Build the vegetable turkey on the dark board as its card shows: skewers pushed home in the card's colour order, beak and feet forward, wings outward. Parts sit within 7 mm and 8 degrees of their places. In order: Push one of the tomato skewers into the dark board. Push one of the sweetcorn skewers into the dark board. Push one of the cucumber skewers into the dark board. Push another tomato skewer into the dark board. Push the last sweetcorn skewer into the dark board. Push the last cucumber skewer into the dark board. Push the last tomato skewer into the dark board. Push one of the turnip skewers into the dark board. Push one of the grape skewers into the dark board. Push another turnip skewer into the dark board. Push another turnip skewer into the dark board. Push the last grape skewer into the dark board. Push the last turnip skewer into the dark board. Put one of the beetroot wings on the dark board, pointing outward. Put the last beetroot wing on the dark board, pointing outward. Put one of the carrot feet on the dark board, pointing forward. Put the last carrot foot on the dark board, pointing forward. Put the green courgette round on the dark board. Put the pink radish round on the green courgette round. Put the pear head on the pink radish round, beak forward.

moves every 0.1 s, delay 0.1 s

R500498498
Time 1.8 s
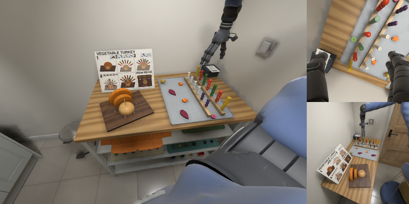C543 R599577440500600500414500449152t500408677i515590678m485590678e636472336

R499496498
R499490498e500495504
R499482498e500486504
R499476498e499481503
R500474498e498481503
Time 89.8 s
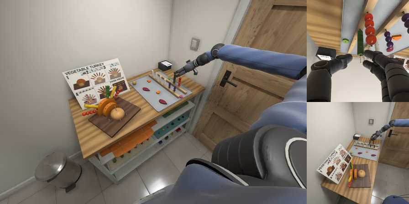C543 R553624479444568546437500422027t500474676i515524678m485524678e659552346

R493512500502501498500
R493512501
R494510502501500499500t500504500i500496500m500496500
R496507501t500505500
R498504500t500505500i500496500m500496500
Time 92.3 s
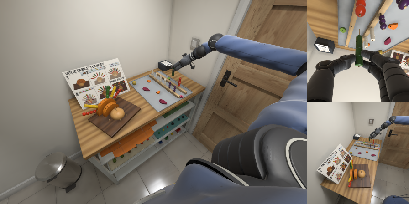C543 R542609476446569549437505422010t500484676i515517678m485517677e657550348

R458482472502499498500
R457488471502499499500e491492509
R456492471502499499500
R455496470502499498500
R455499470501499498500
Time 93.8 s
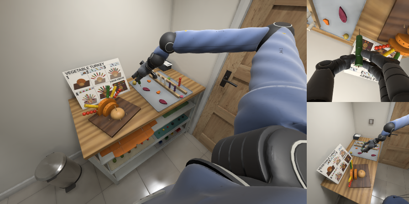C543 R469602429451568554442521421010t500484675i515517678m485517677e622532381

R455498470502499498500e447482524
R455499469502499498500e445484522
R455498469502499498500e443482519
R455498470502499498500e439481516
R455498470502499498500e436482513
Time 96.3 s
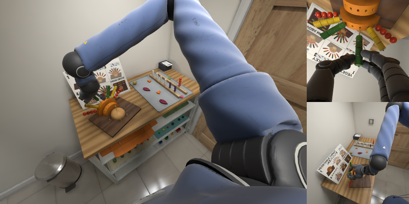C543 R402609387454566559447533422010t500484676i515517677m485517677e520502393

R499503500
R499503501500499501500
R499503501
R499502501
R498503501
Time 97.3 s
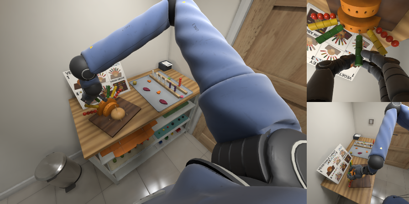C543 R402614389452566558448532421010t500484676i515517677m485517677e522507396

R501503500
R501503500
R501503499
R500504499
R500504500e501503501
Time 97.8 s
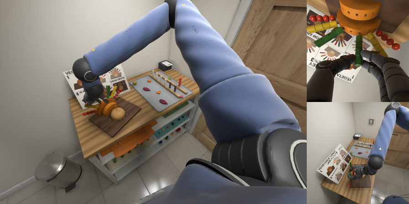C543 R402616390452566558448532421010t500484676i515517677m485517677e522509396

R501504500e502503501
R501503499e503506502
R500499498
hold
R499499499
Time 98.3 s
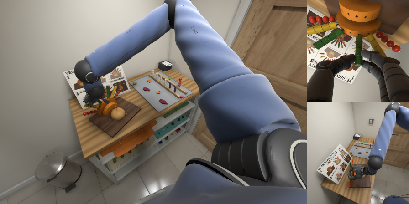C543 R403618391452566558448532421010t500484676i515517677m485517677e522510397

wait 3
Rt500519491i500482492
Rt500509497i500491497m500491497
Rt500499500i500500501m500500501
Rt500499500i500502500m500502500
Rt500498500i500503500m500503500
Rt500497499i500504499m500504499
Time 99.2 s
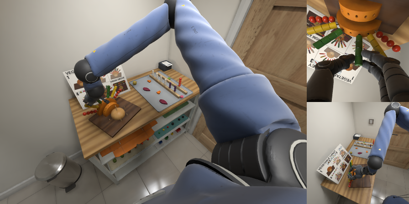C543 R403618391452566558448532421014t500482676i515518678m485519678e522510397

Rt500493500i500506500m500505500
hold
hold
R500496497i500501500
R501492495
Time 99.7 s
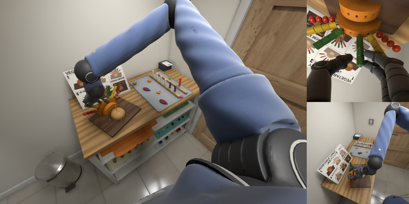C543 R403618390452566558448532421027t500475676i515525678m485524678e522510397

R502485491t500499500
R503478487t500498500i500501500m500501500
R508475488
R514477492e517485498
R524483502499500500500e535492502
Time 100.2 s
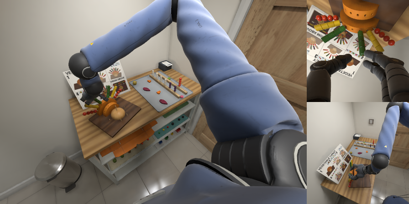C543 R406608386452566558448532421029t500473676i515525678m485525678e524504395

R534490511498500501500e556504508
R541494518498499501500e570513509
R543497520498499501500e576517507
R543499520498499501500e576514501
R543499520498499501500e578515496
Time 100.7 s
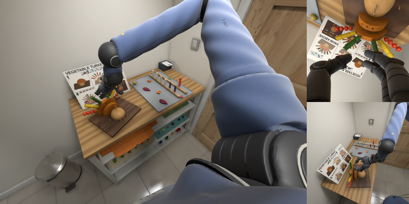C543 R426604394450567555448528419030t500473676i515526678m485525678e552504396

R543498520498498501500e582524493
R543498521497498501500e582530489
R544499522497499502500e580529483
R544499521498499502500
R544498521498499501500
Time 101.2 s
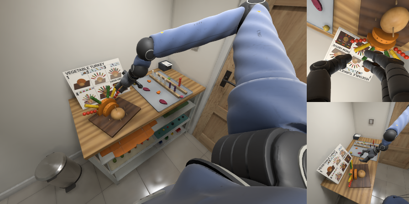C543 R451604407447568551449523417030t500473676i515526678m485525678e594515391

R544499521498499501500
R545499522498498502500e565530467
R546498522498498502500e561527464
R546498522498499502500
R545499522498499501500
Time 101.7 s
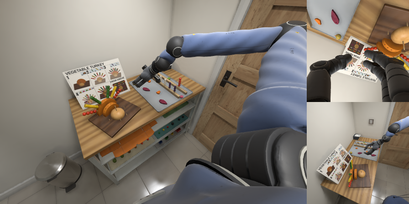C543 R476604420444568547451519415030t500473676i515526678m485525678e629530375

R545499523498499501500
R546498523498499501500
R546498522498499502500
R546499522498499502500
R545498522498499501500
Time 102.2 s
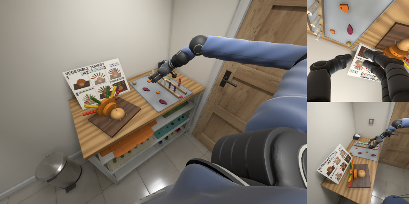C543 R502604433441568543453513413030t500473676i515526678m485525678e651544356

R545499522498499501500
R545499522498499501500
R546498522498499501500
R546498523498499501500
R545499523498499501500e508510486
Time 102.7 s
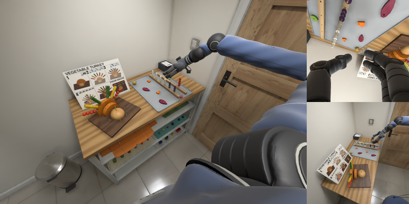C543 R528604446438569538455508411030t500473676i515526678m485525678e662552342

R544501522498499501500e505509489
R543506520498499501500e505508492
R540513519498499501500
R537523517498499501500
R534529516498500501500
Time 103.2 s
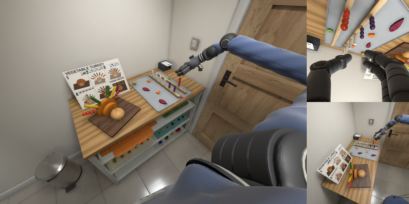C543 R551609458435568533458503410030t500473676i515526678m485525678e665556337

R529529514499500500500
R523525511499499500500
R515517507
R507509503
R502502500
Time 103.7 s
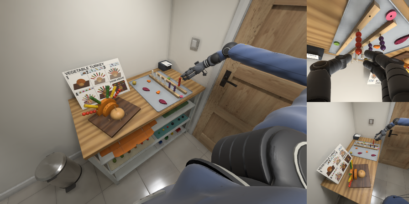C543 R564623465433568530459500409030t500473676i515526678m485525678e665556336

R500499499
hold
hold
R497501499
R495504500
R492509501501500499500
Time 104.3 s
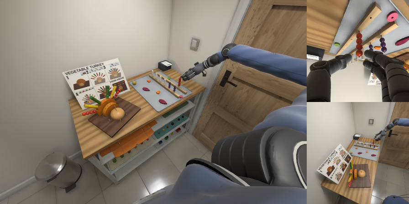C543 R564625466434568530459500409030t500473676i515526678m485525678e665556337

R490513502502500498500
R490514502
R492512501502500499500t500503500i500496500m500496500
R495508500t500504500m500495500
R497503500t500504500i500496500m500495500
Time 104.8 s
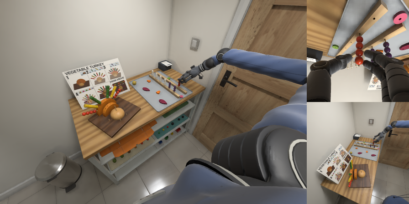C543 R560632467435569532459504409027t500474676i515524678m485523678e663554340

R499500499t500504500i500495500m500495500
Rt500504500m500495500
Rt500504500i500495500m500495500
R499498499t500499500i500495500m500500499
Ri500495500m500500499
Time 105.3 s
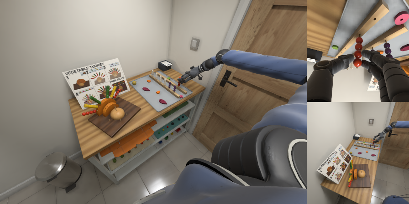C543 R559633468435569532459504409016t500479677i515517678m485518679e662554341

Ri500495500
Rt500505499i500498499m500497499
Rt500513496i500494497m500491497
R499497498
R499495498t500512496i500492497m500490497
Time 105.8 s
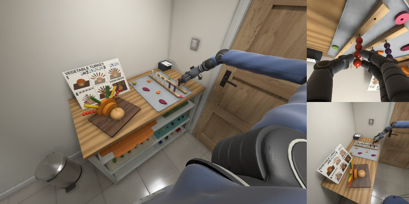C543 R559633468435569532459504409013t500480676i515514677m485518678e662554341

R500492498t500514494i500490496m500488496
R500489498m500487495
R499480499t500515494i500489496m500486495
R498471499
R497467497t500516493i500488495m500485494
